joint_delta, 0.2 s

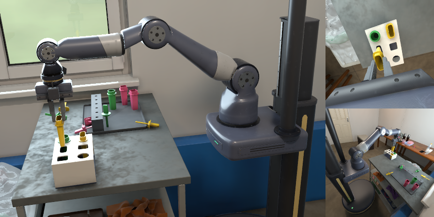R joints -4 64 26 0 90 95, 710 44 210, 0 0 -100, -100 1 0, 20. Torso joints 519. Base. Camera 588 1259 683, -17 -92 -36, -98 20 -4

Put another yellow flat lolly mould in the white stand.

R500502511501487502491 B500500500
